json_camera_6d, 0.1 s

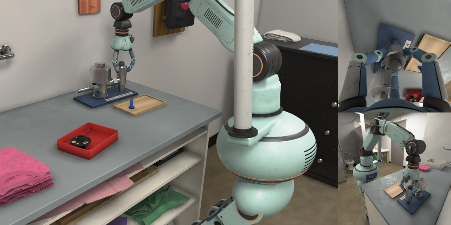R -214 -197 1668, -7 92 39, 59 35 -73, 40, tips 0 -28 146, 26 15 146, -22 13 145. Base. Camera 607, 7 -92 -39
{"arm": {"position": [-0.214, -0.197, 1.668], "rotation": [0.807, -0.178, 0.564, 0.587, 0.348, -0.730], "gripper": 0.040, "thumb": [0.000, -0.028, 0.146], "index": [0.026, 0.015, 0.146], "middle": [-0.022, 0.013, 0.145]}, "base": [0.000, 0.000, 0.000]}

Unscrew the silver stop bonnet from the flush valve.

{"arm": {"position": [-0.212, -0.198, 1.668], "rotation": [0.786, -0.190, 0.589, 0.615, 0.342, -0.710], "gripper": 0.041, "thumb": [0.000, -0.030, 0.146], "index": [0.028, 0.015, 0.146], "middle": [-0.023, 0.014, 0.146]}, "base": [0.000, 0.000, 0.000]}
